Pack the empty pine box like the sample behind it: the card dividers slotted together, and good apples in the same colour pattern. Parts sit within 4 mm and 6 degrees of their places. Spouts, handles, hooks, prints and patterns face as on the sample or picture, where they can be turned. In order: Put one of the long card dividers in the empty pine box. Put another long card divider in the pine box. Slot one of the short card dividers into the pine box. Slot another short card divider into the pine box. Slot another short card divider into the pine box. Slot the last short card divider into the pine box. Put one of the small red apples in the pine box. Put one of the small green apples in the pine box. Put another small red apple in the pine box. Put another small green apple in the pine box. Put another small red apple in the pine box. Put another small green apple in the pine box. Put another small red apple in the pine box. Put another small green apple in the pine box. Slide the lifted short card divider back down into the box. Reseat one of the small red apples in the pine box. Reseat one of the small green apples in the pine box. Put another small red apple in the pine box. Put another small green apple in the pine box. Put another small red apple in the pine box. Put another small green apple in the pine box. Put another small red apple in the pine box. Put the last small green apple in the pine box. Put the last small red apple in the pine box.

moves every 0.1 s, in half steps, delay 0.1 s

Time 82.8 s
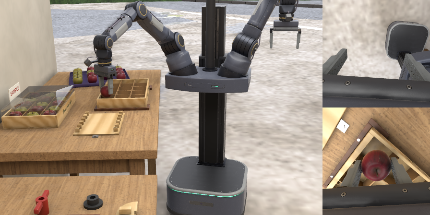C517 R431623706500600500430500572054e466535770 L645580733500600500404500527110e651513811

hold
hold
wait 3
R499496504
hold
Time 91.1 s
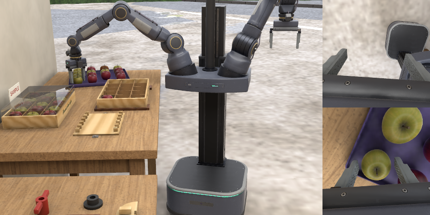C517 R377634811500600500572500570068e444536808 L644580734500600500404500527110e651512811

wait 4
R502498500500500500495
hold
hold
R502476500
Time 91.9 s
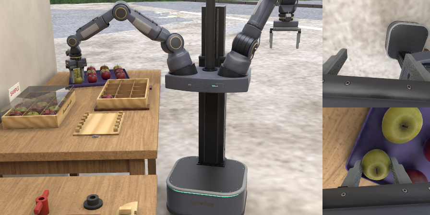C517 R377634811500600500572500570053e444536808 L644580734500600500404500527110e651512811

R503452496
R516436478
R534438455
R552452429
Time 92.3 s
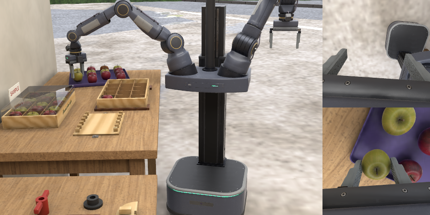C517 R378625808500600500572500570053e447532808 L644580734500600500404500527110e651512811

R563468415
R568482406
R568488406
R566490407
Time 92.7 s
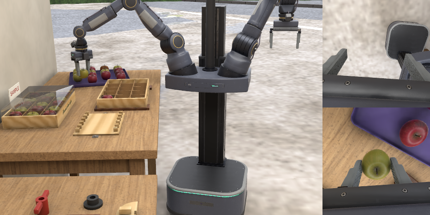C517 R391619790500600500572500570053e457523804 L644580734500600500404500527110e651512811

R566490405
R568490404
R568490408
R568490408
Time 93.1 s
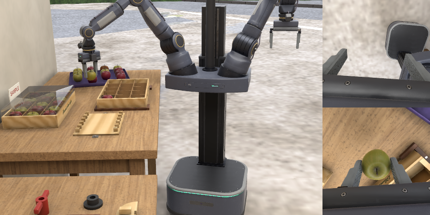C517 R404618771500600500572500570053e464518799 L644580734500600500404500527110e651512811

R566490405
R566490403
R566490407
R568490406
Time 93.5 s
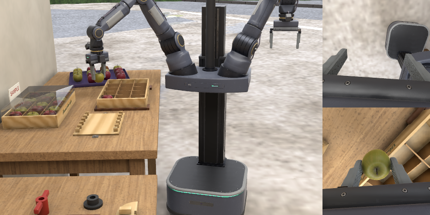C517 R418616751500600500572500570053e470517793 L644580734500600500404500527110e651512811

R566490407
R566490407
R566492407e519510460
R566492407
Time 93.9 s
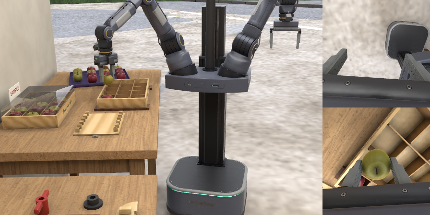C517 R431614732500600500572500570053e475517785 L645580733500600500404500527110e651512811

R566492407
R563500413
R558510420
R545530438
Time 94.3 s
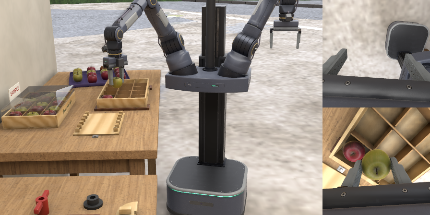C517 R444614713500600500572500570053e479521776 L645580733500600500404500527110e651512811

R531546458
R513552480
R503542494
R500524502
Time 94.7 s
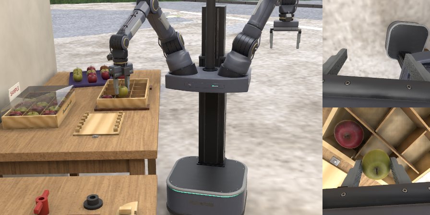C517 R450623705500600500572500570053e481527767 L645580733500600500404500527110e651512811

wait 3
R500498502
hold
hold
R497498504
hold
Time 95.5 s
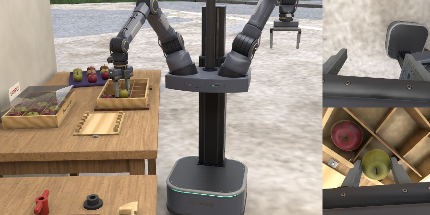C517 R450625706500600500572500570053e481528766 L645580734500600500404500527110e651512811

hold
hold
R502500502
R502504502
R502508502
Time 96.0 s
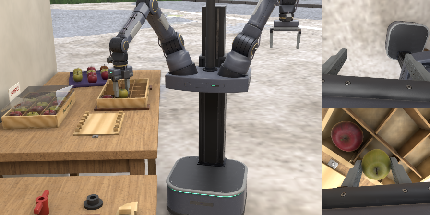C517 R449625706500600500572500570053e481528766 L645580734500600500404500527110e651512811

R502510502
R502510500
R502510500
R500510502
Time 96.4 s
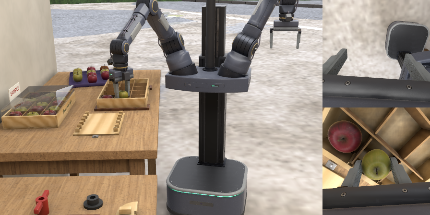C517 R450628706500600500572500570053e481529766 L645580734500600500404500527110e651512811

R500510502
R500510502500500502500
R502510502
R502510502
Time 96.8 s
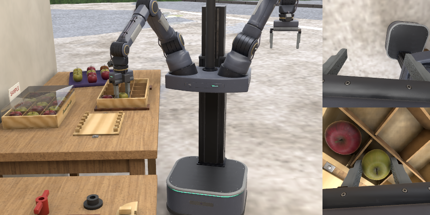C517 R450630706500600500572500570053e481530765 L645580734500600500404500527110e651512811

R500510502
R500510502
R500510502
R500510502498500500510
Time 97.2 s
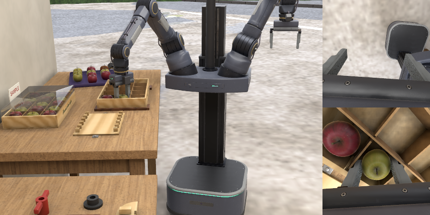C517 R450632706499600500572500570053e481530764 L645580733500600500404500527110e651512811

R500504502498500500503
R500502502500500500500
hold
hold
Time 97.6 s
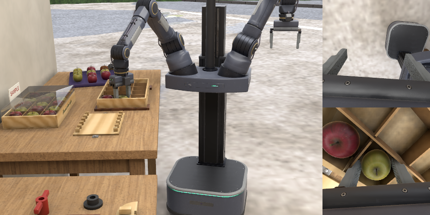C517 R450633706499600500572501570059e480531764 L645580734500600500404500527110e651512811

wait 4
R501496504
R501478504
R499456504
R498436514
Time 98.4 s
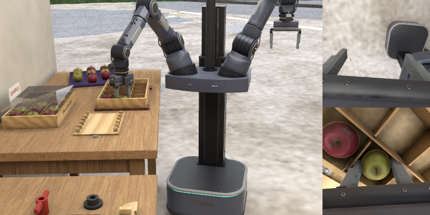C517 R450632706499600500572501570056e481530764 L645580733500600500404500527110e651512811

R497432530
R494442562500504500500
R491460592500506500512
R488478610500508500500
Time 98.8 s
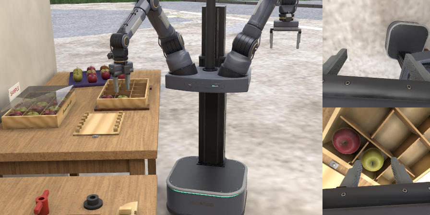C517 R449620712499600500572501569056e482522772 L645580733500600500404500527110e651512811

R487488615500510498500
R490494614500512498500
R489496616502512500500
R490496614502510500500
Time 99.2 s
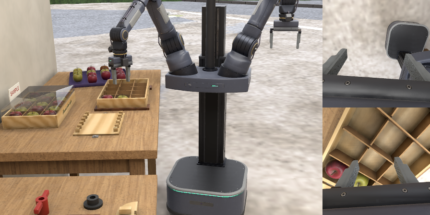C517 R447617735500600499577501564068e481512789 L645580734500600500404500527110e651512811

R487496615500510500500
R487496615500512500500
R490496614500512500500
R489496616502510500500
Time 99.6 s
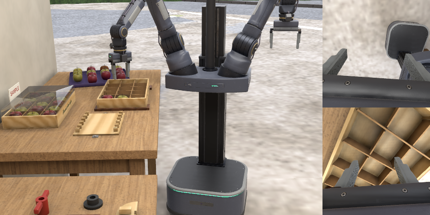C517 R444616757500600499581501558068e482507805 L645580734500600500404500527110e651512811

R489496616502510500500
R488496612502510498500
R487496615500512498500
R487496615500512500500
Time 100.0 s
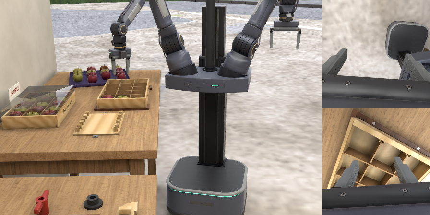C517 R442615780500600500585501552068e483505822 L645580734500600500404500527110e651512811

R489498616500512500500
R490498614502510500500
R491500608502510500500
R489506602502508500500
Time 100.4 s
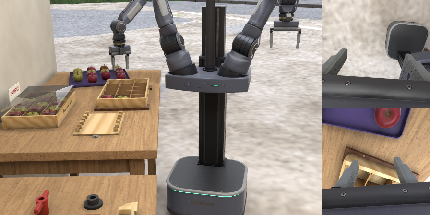C517 R440615803500600499589501545068e488505837 L645580734500600500404500527110e651512811

R490514587500506500500
R492522562
R496524534
R498518514502500500500
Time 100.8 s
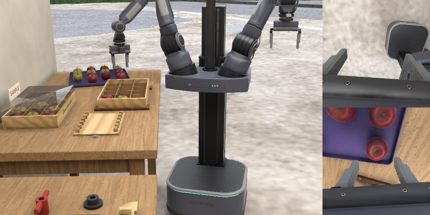C517 R438618821500600499591501541068e491505840 L645580734500600500404500527110e651512811

hold
hold
R500498500
hold
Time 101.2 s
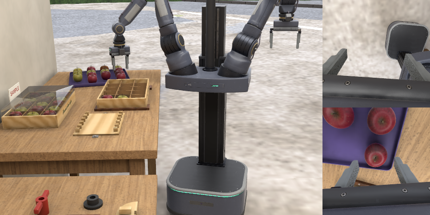C517 R437620823500600500591500541068e489504837 L645580734500600500404500527110e651512811

hold
R500500498
hold
R502500498
hold
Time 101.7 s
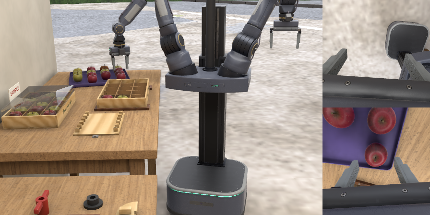C517 R437620823500600500591500541068e489504837 L645580734500600500404500527110e651512811

hold
R500500500
R500510500
R498526498
R498542498
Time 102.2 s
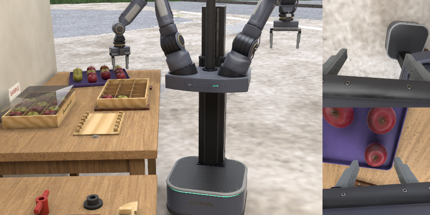C517 R438621823500600500591500541068e489504836 L645580734500600500404500527110e651512811

R498552498
R498550502
R500540502
R500526502
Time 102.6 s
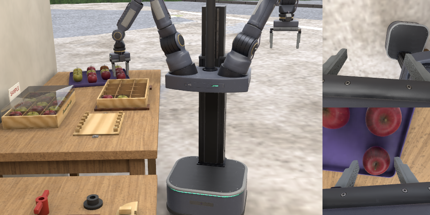C517 R437630822500600500591500541068e480506818 L645580734500600500404500527110e651512811

R502512502
hold
hold
R500498500500500500480
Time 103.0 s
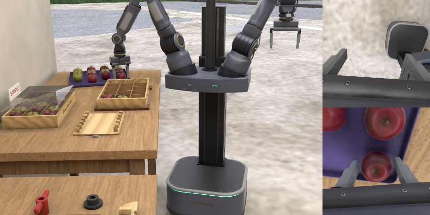C517 R437634823500600500591500541068e476508815 L645580734500600500404500527110e651512811

hold
hold
hold
hold
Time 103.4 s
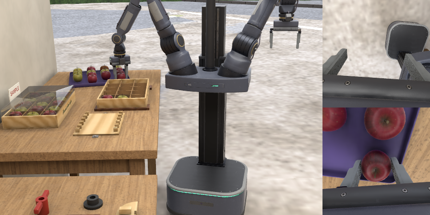C517 R437634823500600500591500541055e477508815 L645580734500600500404500527110e651512811

hold
R500500500500500500493
R500500500500500500504
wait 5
R500476498
R503452492
R511440469500498500500
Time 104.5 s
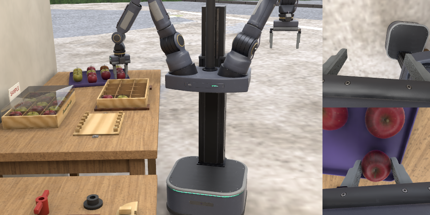C517 R437631822500600500591500541054e478507816 L644580734500600500404500527110e651512811

R518444440e546494613
R522456412500494500500
R525468397500492500500
R529484387500490500500
